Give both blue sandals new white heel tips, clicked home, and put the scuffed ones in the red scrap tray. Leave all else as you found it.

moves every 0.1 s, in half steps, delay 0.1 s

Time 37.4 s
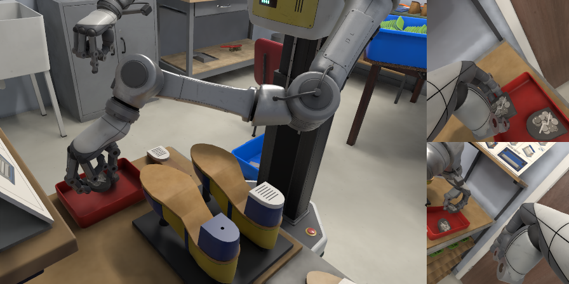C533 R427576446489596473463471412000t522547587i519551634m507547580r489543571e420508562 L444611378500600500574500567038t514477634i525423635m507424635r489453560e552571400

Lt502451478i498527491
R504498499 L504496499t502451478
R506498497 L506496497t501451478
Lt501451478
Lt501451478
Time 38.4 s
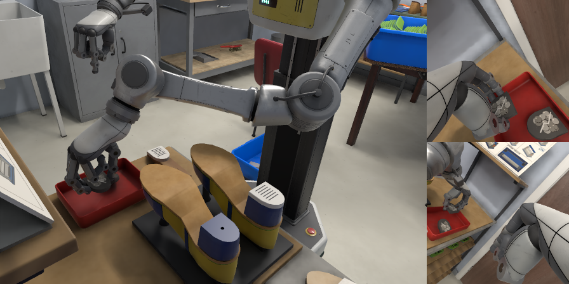C533 R427576445489596473463471412000t522547587i519551634m507547580r489543571e420508561 L444612378500600500574500567037t514477634i527424635m507424635r489453560e552571400

L504540499t501451478
L504540499t499471491i498515496m499514495
L504532499t500497500i500501500m500502500
L502518502t500501500i500499500m500499500
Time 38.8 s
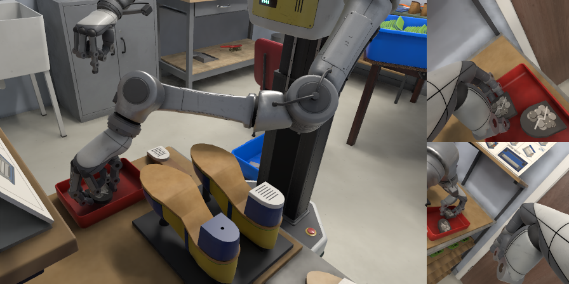C533 R427577445489596473463471412000t522547587i519551634m507547580r489543571e420508561 L444620378500600500574500567039t514479634i527424635m507424635r489453560e552574402

L502506502
Lt500499500i500499500m500499500
Lt500499500i500499500m500499500
Lt500503500i500495500m500496500
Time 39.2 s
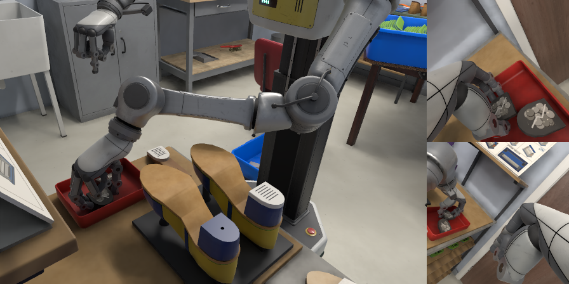C533 R427576445489596473463471412000t522547587i519551634m507547580r489543571e420508561 L444621378500600500574500567043t513481634i527422635m507422635r489453560e552574403

Lt499506500i499491500m500491500r500502505
Lt499507500i499491500m500491500r500503507
Lt499503500i499495500m500495500r500503507
Li499499500r500501506
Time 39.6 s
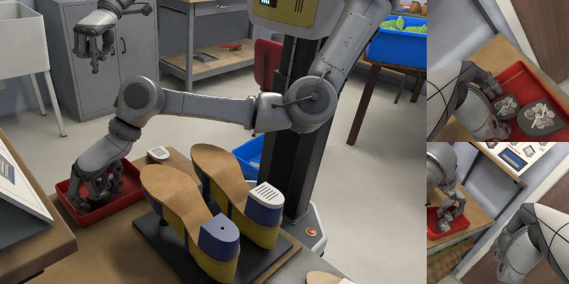C533 R427576445489596473463471412000t522547587i519551634m507547580r489543571e420508561 L444621378500600500574500567058t512487634i526412636m507413635r489456567e552574403

L502490500t500499500r500501504
L502474500t500499500i500501500r500500503
L507454505
L514436518r500500501e504486481
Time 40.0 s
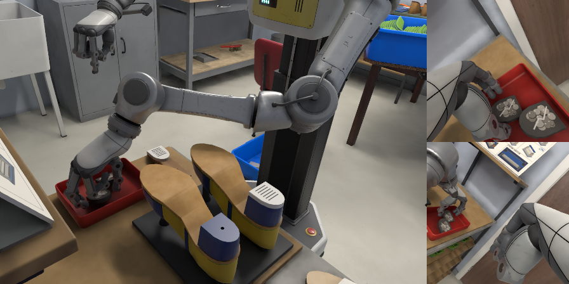C533 R427577445489596473463471412000t522547587i519551634m507547580r489543571e420508561 L445617378500600500574500568056t513486634i526413636m507413635r489456571e553573402

L526438540
L541460565
L553486586
L557498593502502500500
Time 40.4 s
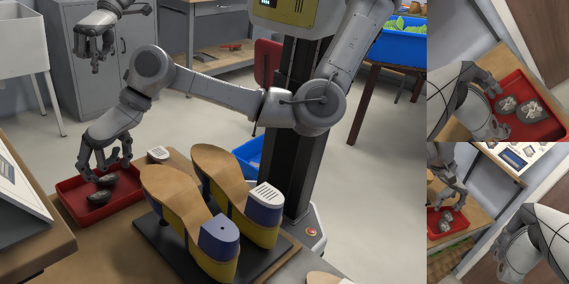C533 R427576445489596473463471412000t522547587i519551634m507547580r489543571e420508561 L451608390499600500574501568056t513485634i526413636m507413635r489457571e558577401

L557500595
L559502595e529534525
L556506591i500499500m500499500
L553512586
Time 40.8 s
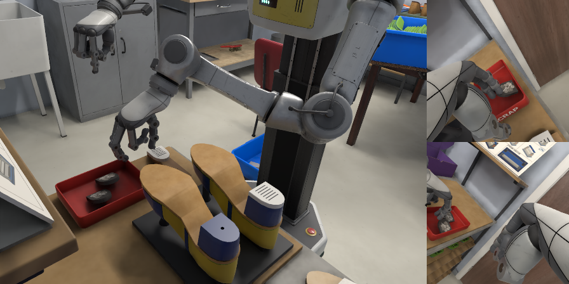C533 R427576445489596473463471412000t522547587i519551634m507547580r489543571e420508561 L463608409499600500574501567056t513485634i526413636m507413635r489457571e565585407

L545514575
L533514555
L521510533
L511506516
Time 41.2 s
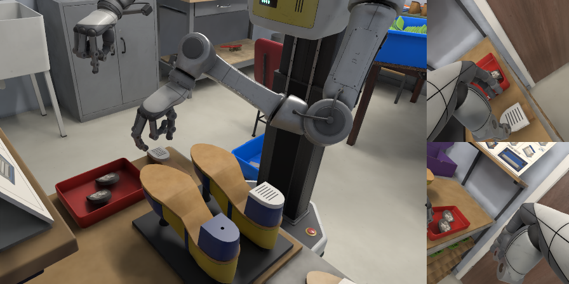C533 R427576445489596473463471412000t522547587i519551634m507547580r489543571e420508561 L469611420499600500574500567057t513485634i526412636m507412635r489457571e569590412

hold
hold
hold
L502512500i500501500m500501500
L502528500500502500500
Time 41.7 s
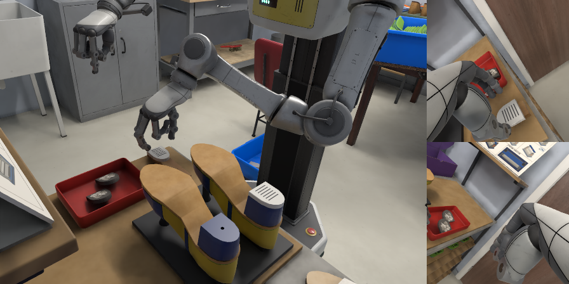C533 R427576445489596473463471412000t522547587i519551634m507547580r489543571e420508561 L470612421500600501574500567057t513485634i526412636m507412635r489457571e569590413

L502536500e510502498
L502534500t500498500i500502500m500502500
L502528498t501495500i500505500m500505500
L504520499t501492500i500508500m500508500
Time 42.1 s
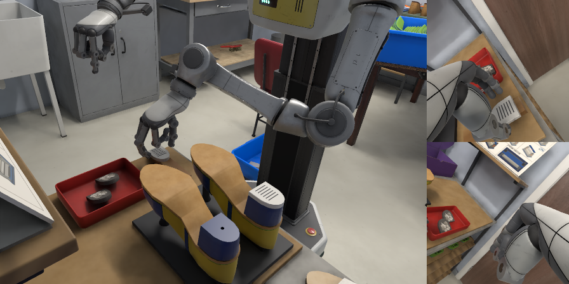C533 R427576445489596473463471412000t522547587i519551634m507547580r489543571e420508561 L469619421500600501575500566055t513485634i526414636m507414635r489457571e571591413

L504510499t502490500i500510500m500510500
Lt502489500i500511500m500511500
Lt500501500i500501500m500501500
Lt501484496i499507498m499506497r500500498
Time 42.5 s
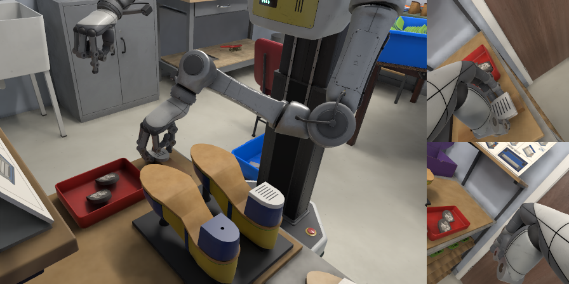C533 R427576445489596473463471412000t522547587i519551634m507547580r489543571e420508561 L469621421500600501575500566041t514479635i526422636m507422636r489457571e572592413

L502498500t503466490i498515496m499513494r500500497
L502484500t505455483i497521494m499520492r500500497
L502466502t505458483i497522493r500500497
L502442502t505456483i497525493m499522492r500500497
